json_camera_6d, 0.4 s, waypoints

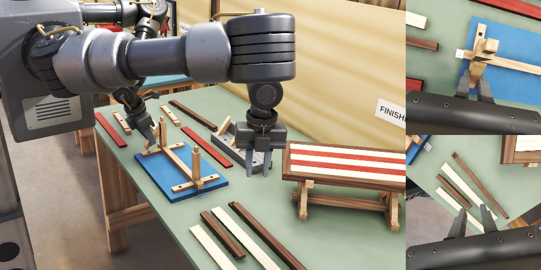R 128 86 941, -1 89 46, 100 1 1, 28. L -178 16 1360, 29 76 58, 49 40 -77, 15. Base. Camera 714, 1 -89 -46
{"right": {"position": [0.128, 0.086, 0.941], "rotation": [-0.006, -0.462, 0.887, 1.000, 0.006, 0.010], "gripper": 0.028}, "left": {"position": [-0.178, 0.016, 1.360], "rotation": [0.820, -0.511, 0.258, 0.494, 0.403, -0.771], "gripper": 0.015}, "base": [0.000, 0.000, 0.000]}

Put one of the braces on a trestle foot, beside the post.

{"right": {"position": [0.129, 0.086, 0.941], "rotation": [-0.006, -0.462, 0.887, 1.000, 0.006, 0.010], "gripper": 0.028}, "left": {"position": [-0.174, 0.027, 1.368], "rotation": [0.816, -0.514, 0.264, 0.500, 0.401, -0.767], "gripper": 0.000}, "base": [0.000, 0.000, 0.000]}
